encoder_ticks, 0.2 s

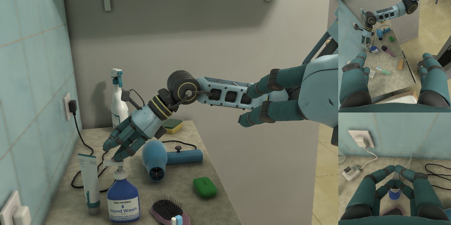R joints 12 27 1 92 -158 53 -83, 625 -392 191, 78 -8 -62, -10 -100 0, 0, tips 19 -6 131, 19 7 132, -19 7 132, -19 -6 132. L joints 43 36 -29 107 103 -88 20, 431 55 380, -16 -81 -57, -86 39 -32, 112, tips 19 66 131, 19 -66 131, -19 -66 131, -19 66 131. Torso joints 869. Camera 670 383 524, -22 -93 -31, -97 25 -6
2188,2359,2059,3096,248,2651,1101,0,19,-6,131,19,7,132,-19,7,132,-19,-6,132,2534,2456,1719,3260,3219,1046,2272,112,19,66,131,19,-66,131,-19,-66,131,-19,66,131,869

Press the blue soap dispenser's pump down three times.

2180,2353,2051,3064,245,2611,1096,0,19,1,128,19,-3,127,-19,-3,127,-19,5,127,2536,2454,1717,3257,3218,1046,2272,112,19,66,131,19,-66,131,-19,-66,131,-19,66,131,869
